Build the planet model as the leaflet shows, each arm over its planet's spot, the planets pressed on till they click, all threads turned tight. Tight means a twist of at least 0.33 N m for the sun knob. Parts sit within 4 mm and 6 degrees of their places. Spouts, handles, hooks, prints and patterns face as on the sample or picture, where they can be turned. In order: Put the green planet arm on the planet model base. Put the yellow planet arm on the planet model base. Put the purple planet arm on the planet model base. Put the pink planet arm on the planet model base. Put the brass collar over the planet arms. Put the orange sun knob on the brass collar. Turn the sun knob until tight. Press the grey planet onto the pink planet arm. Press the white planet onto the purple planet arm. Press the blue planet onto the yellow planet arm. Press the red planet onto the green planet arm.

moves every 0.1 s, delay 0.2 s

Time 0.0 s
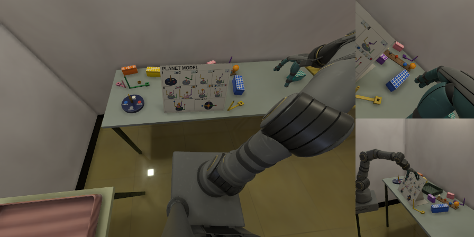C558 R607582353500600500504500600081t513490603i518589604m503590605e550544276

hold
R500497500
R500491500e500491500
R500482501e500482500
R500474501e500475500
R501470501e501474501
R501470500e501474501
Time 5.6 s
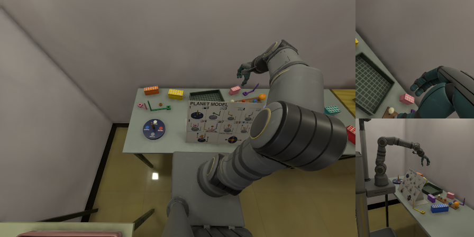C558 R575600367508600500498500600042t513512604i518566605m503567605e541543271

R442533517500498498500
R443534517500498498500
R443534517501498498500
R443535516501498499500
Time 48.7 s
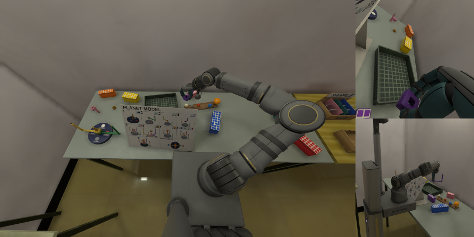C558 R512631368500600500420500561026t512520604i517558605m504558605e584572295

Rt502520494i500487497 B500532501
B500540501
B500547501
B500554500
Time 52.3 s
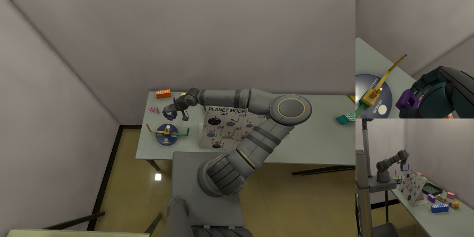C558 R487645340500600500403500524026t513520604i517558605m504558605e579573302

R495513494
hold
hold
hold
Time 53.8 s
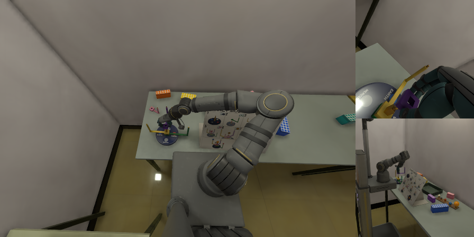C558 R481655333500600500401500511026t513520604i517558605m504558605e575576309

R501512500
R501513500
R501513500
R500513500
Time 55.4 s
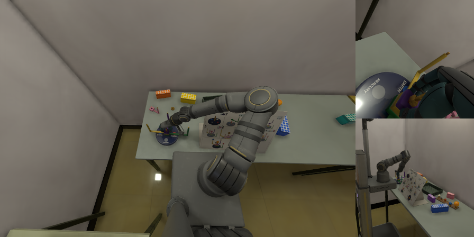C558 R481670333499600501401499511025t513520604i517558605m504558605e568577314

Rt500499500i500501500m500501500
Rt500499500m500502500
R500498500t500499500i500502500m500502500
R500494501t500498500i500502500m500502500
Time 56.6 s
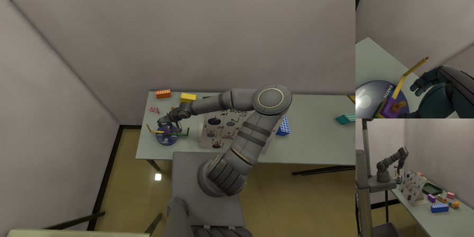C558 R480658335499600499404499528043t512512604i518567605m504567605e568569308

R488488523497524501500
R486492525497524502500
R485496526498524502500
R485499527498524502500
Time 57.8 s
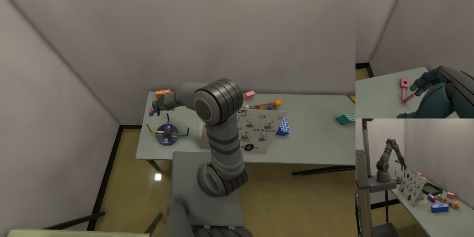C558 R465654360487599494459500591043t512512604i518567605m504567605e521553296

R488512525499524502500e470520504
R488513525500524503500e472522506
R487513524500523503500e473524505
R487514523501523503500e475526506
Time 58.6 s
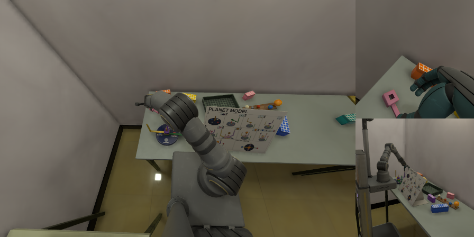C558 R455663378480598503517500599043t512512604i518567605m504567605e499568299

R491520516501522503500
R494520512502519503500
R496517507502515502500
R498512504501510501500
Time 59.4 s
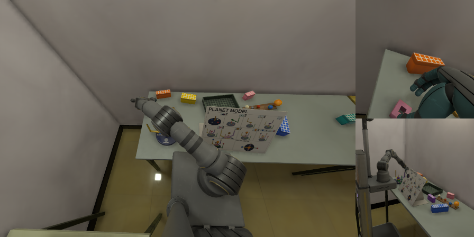C558 R450674386478597514554500584043t512512604i518567605m504567605e490588303

hold
R501505499
R502511499
R502517499
R501519500
R501517500
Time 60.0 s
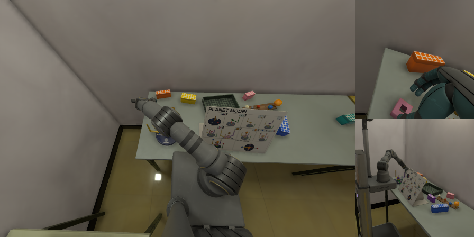C558 R450676386478597514555500584043t512512604i518567605m504567605e490589304

R501512500
R501506500
R500502500
hold
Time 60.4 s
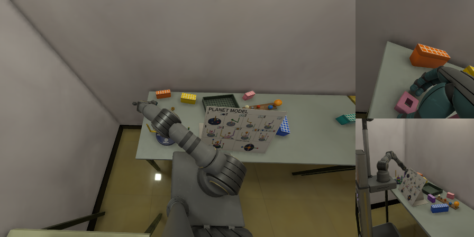C558 R451682386478597514555500584043t512512604i518567605m504567605e489593304

hold
hold
R501500500t500506500i500495500m500495500
R501501500
Ri500494500m500495500
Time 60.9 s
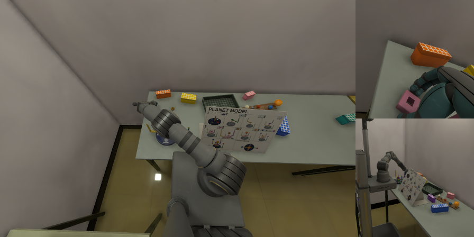C558 R450683386478597514555500584043t512512604i518567606m504567605e489594304

Rt500504500i500494500m500495500
Rt500504500i500494500m500495500
Rt500504500i500494500m500495500
Rt500499500i500499500m500498500
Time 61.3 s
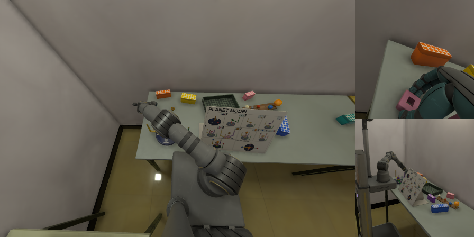C558 R450683386478597514555500584030t512518604i518559606m504560605e488594304

Rt501508498i500495498
Rt502516496i500490497m500497498
R501499500t502522494i499487496m500494498
R501496500i499487496
R501491499500502500500i499486496m500493498
R502482496500505500500
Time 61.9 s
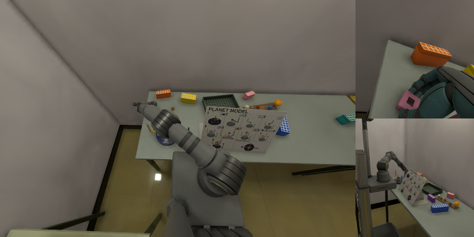C558 R451683386478597514555500584026t513519604i518557605m504558605e488594304

R502472491500509500500
R505463482500515500500
R507460474500520499500
R510461465500522499500
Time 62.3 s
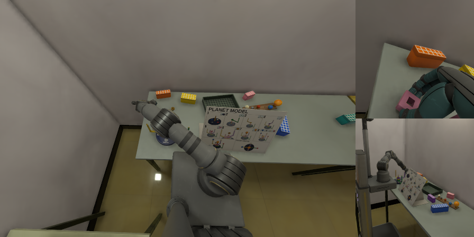C558 R451678385479596515559500581026t512519604i517557605m503558605e488591303

R514464460500523499500
R518468456500524500500
R521471455500525500500
R523476454500524500500
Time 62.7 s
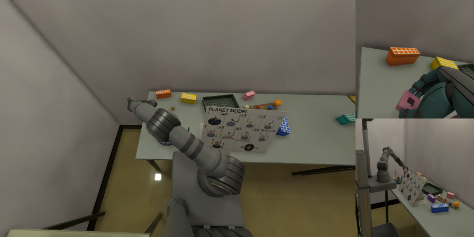C558 R454664374483596520577500564026t512519604i517557605m503558605e488580295

R526479454499524499500
R530483455499524499500
R532486455499525499500
R535490457500525499500
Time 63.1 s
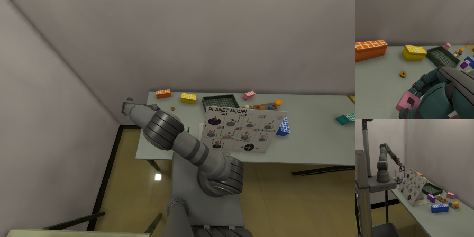C558 R461655358489596525592500539026t512519604i517557605m503558605e490569286

R535495459500524499500
R534502464499522500500
R530507470499519500500
R521509480499514500500
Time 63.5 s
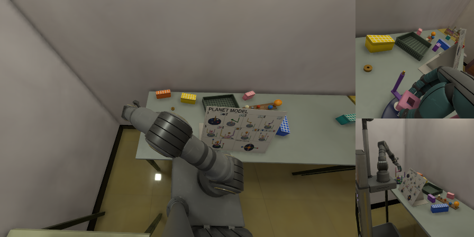C558 R473651342498596527600500510026t512519604i517557605m503558605e494562280

R513508489500509499500
R506505495500505499500
hold
R502500500499501500500
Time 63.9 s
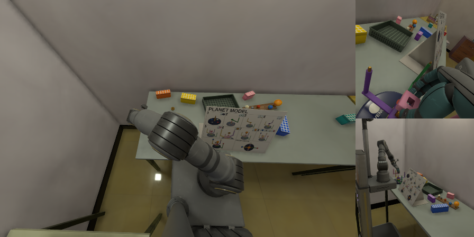C558 R481654334502596526600500491026t512519604i517557605m503558605e496560278

hold
hold
R501501501499500501500
R502503502498500501500
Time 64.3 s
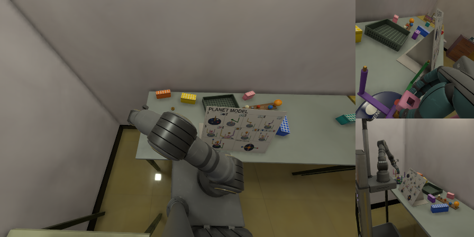C558 R482655333504597526599499489026t512519604i517557605m503558605e496560278

R502507502
R501509501
R501512500499500500500
R501513500
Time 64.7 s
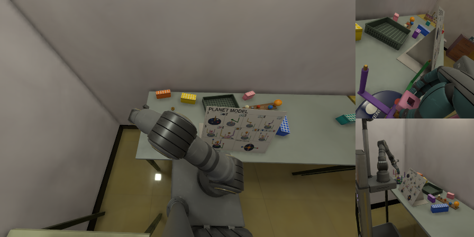C558 R482656333503597524599500489026t512519604i517557605m503558605e495560279

R501514500
R501513500
R501511500
R501510501
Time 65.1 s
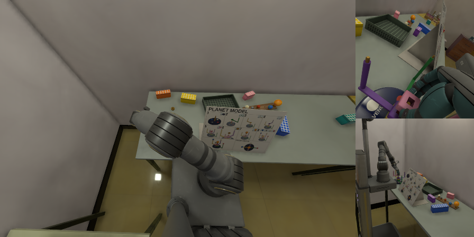C558 R482660333503597523599500489026t512519604i517557605m503558605e493563280

R501511501
R501511501
R501508500
hold
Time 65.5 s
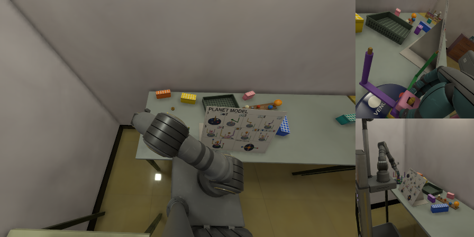C558 R482665333503597523599500489026t512519604i517557605m503558605e492565281

Rt501520494
hold
hold
Rt500510498i500493499m500497499
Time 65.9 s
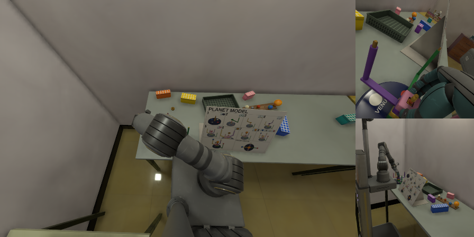C558 R482667333503597523599500489026t512519604i517557605m503558605e491566281

R501500500t500499500i500499500m500499500
Ri500501500m500501500
Rt500499500i500502500m500502500
R501498501t500499500i500502500m500503500
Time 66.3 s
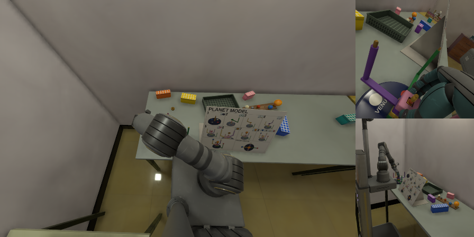C558 R482667333503597523599500489028t512517604i517558606m503558605e491566281

R501493502t500498500i500503500m500503500
R501484506499498500500t500493500i500507500m500507500
R502475511498495500500t500495500
R503466521497492500500
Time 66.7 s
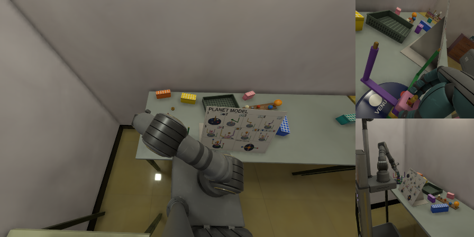C558 R482665334503597523599500489033t512516604i517561606m503562605e491566281

R504461531496489500500
R505463544495487500500
R506470553494485500500
R508485560494485500500
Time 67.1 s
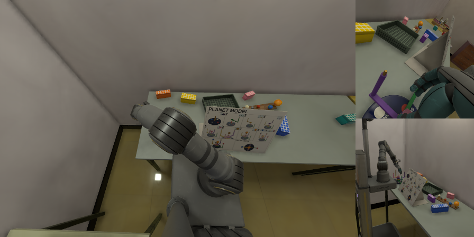C558 R483654341501598519600500499042t512512604i518566606m503567605e496561282

R509500562494484499500
R510517560494485499500
R510530557494484499500
R510541552495484499500
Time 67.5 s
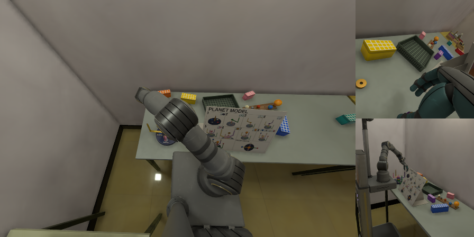C558 R485649362498599511598500518043t512512604i518566606m503567605e498563290

R509547547495484499500
R508547539496486499500
R507543532496488499500
R505533521498491499500
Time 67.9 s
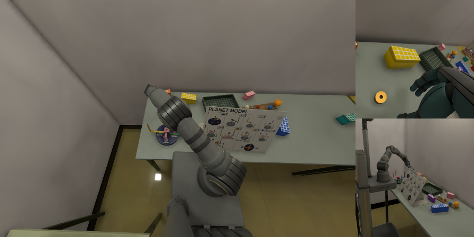C558 R488663380499600503593500536043t512512604i518566606m503567605e496576303

R503522513499494500500
R501511505500497500500
R501504502
hold
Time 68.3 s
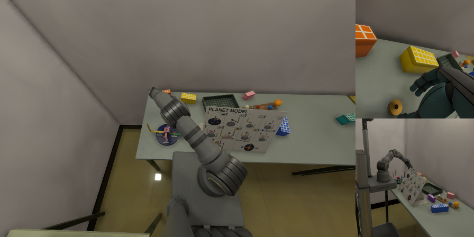C558 R490674387500600500589500546043t512512604i518566606m503567605e497588310

hold
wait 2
R501506500
R501512500
R501517500
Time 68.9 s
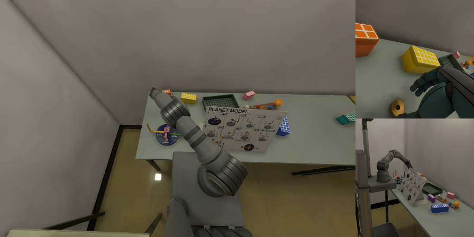C558 R490675387500600500589500546043t512512604i518566606m503567605e497588311

R500518500
R500516500
R501513500
hold
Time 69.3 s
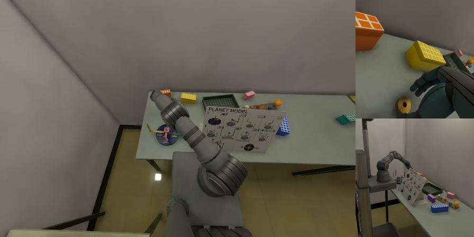C558 R490681387500600500589500546043t512512604i518566606m503567605e496592312

R501503500
hold
hold
hold
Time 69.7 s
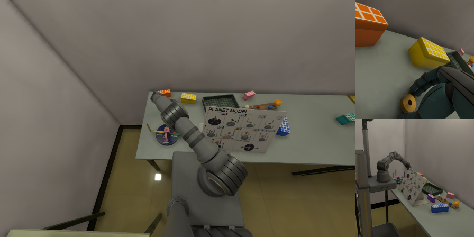C558 R490683387500600500589500546043t512512604i518566606m503567605e496594312

Rt500504500i500496500m500497500
R501500500t500506500i500494500m500495500
Ri500494500m500495500
Rt500505500i500494500m500495500
R501500500t500504500i500494500m500495500
Rt500504500i500493500m500495500
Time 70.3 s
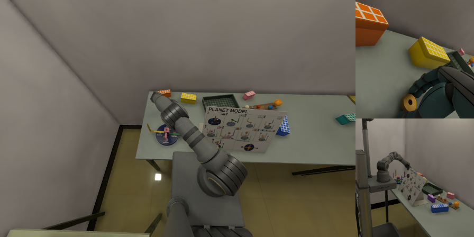C558 R490684387500600500589500546033t512516604i517561606m503563605e496595312

Rt500504500i500493500m500495500
Rt500504500i500493500m500495500
Rt500499500i500499499m500495500
Rm500495500
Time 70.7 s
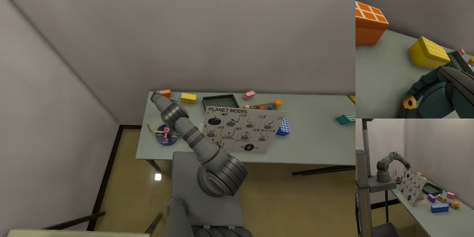C558 R490684387500600500589500546023t512520605i518555606m503557605e496595312

Ri500500499m500494500
R501499500t501508499i500493499m500499499
R501496500t501514497i500491498m500499498
R501492499t501511498i500494499m500501499
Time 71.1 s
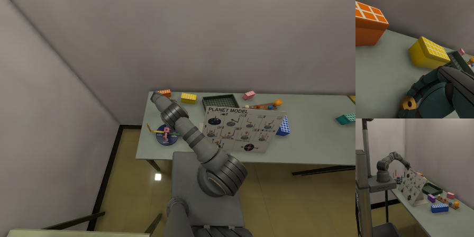C558 R490684387500600500589500546023t512518605i518554605m503552606e496595312

R501480496500499501500t501510498i500493498m500499499
R500469491500498500500t501511498i499492498m500497499
R498455483500497500500i499491497
R496447476499496500500t502513497i499490497e506450477
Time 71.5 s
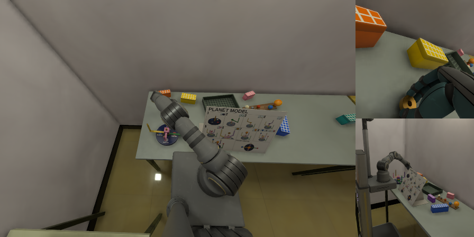C558 R490681387500600500589500546020t512520605i518552606m503553605e496592312

R496443469499495500500t502514497i499489497
R496444463499495500500t502516496i499488496m500496499
R494447457500495500500
R493452453500495500500t502515496
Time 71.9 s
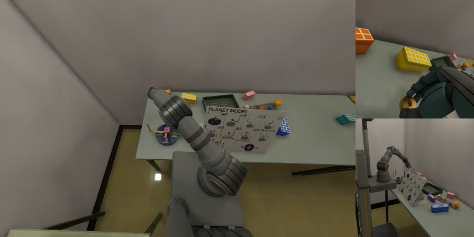C558 R489664379500600500586500551020t512520605i518552606m503553605e498575304

R493463448500495500500
R493476443499495499500
R492494439499495499500
R492509439499495499500
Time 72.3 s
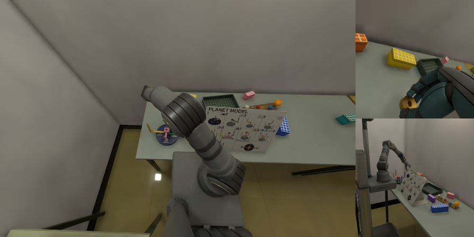C558 R486647363499600501583500556019t512520605i518552606m503552605e503559290

R493521446499495500500
R495527455499496500500
R497525469
R498518482500498500500
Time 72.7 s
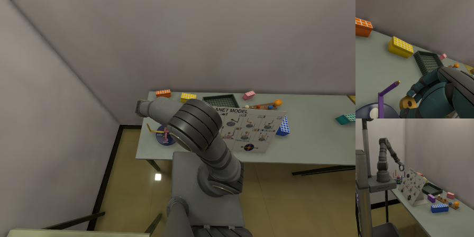C558 R482648342500600500579500561019t512520605i518552606m503552605e507552280

R500509492
hold
R501501500
hold
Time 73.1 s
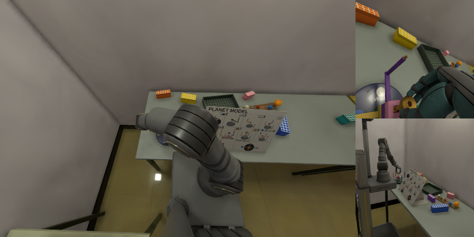C558 R481655334500600500577500564019t512520605i518552606m503552605e505553278

hold
hold
R501501502502500500500
R501503502505500500500
R502505502505500500500
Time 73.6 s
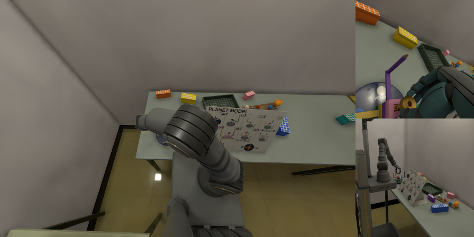C558 R481656333500600500577500564019t512520605i518552606m503552605e505553278

R502505501
R502505501
R501506501
R501506501
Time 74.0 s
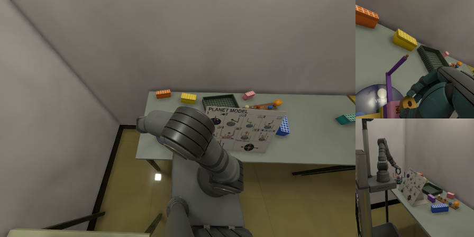C558 R481657334500600505577497564019t512520605i518552606m503552605e503554277

R501506501
R501505500
R501505500
R501505500m501498499
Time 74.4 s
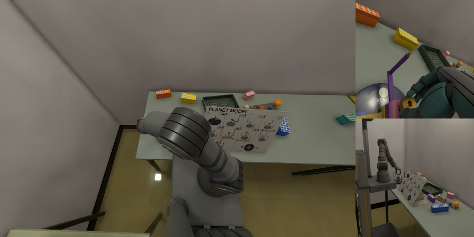C558 R481659334500600505577497564019t512520605i518552606m503552605e502555277

R501506501
R501506501
R501505501
R501503500
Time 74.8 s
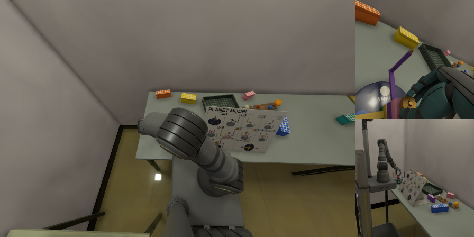C558 R481661334500600505577497564019t512520605i518552606m503553605e500556278

hold
hold
R501500501
hold
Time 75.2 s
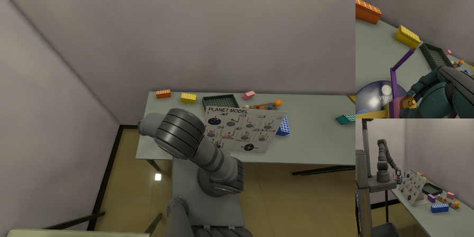C558 R481663334500600505577497564019t512520605i518552606m504553605e499557278

Rt502513497i499489496
R501500500t501505499i500495499m500499500
Rt500499500i500501500m500501500
R501501500t500499500i500501500
R501500501t500499500i500502500m500502500
R501496501t500498500i500502500m500503500
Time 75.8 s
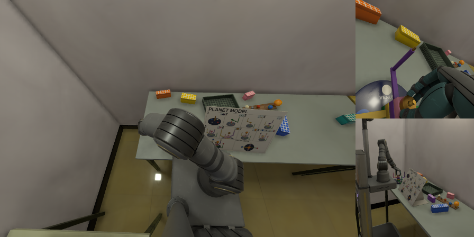C558 R481663334500600505577497564021t511519605i518553606m504553606e499557278

R501491501t500496500i500505500m500505500
R504481503500498500500t501493500i500510499m500508500
R509471506500496500500t501496500i500508499
R520464514500492500500t501500500
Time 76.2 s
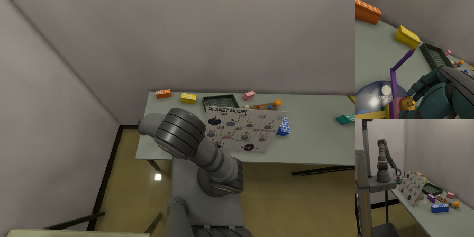C558 R481662334500600505577497564027t511517605i518556606m504557606e500556278

R532463522499490500500
R543467530499488500500
R550473535499487500500
R554478537499486499500
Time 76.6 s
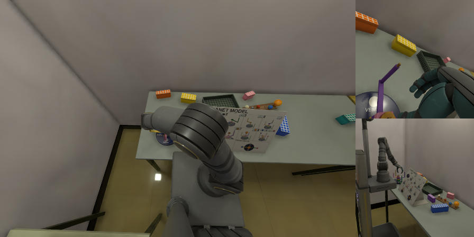C558 R487651338500600505572497570037t512514605i518564605m504563606e510550276

R556482537499486499500
R556484537500486499500
R556486537500486500500
R557487537500487500500
